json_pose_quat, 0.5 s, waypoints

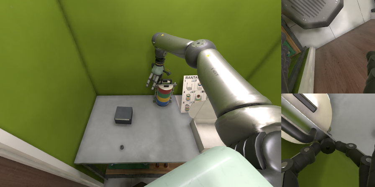R 674 -412 1054, 0 0 -100, -41 91 0, 21, tips 0 -21 145, 23 86 142, 0 18 146, -23 87 140. L 163 196 815, -22 0 -98, -56 82 12, 126, tips 0 76 145, 23 -74 147, 0 -74 147, -23 -74 147. Base. Head -24 46. Camera 128 -34 1603, 63 -28 -72, -41 -91 0
{"right": {"position": [0.674, -0.412, 1.054], "rotation": [0.001, -0.209, 0.978, 0.001], "gripper": 0.021, "thumb": [0.000, -0.021, 0.145], "index": [0.023, 0.086, 0.142], "middle": [0.000, 0.018, 0.146], "ring": [-0.023, 0.087, 0.140]}, "left": {"position": [0.163, 0.196, 0.815], "rotation": [0.105, 0.299, -0.948, -0.031], "gripper": 0.126, "thumb": [0.000, 0.076, 0.145], "index": [0.023, -0.074, 0.147], "middle": [0.000, -0.074, 0.147], "ring": [-0.023, -0.074, 0.147]}, "base": [0.000, 0.000, 0.000], "head": [-0.422, 0.800]}

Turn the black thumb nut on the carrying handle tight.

{"right": {"position": [0.674, -0.413, 1.054], "rotation": [0.000, -0.118, 0.993, 0.001], "gripper": 0.028, "thumb": [0.000, -0.025, 0.145], "index": [0.023, 0.091, 0.139], "middle": [0.000, 0.020, 0.146], "ring": [-0.023, 0.091, 0.138]}, "head": [-0.420, 0.800]}
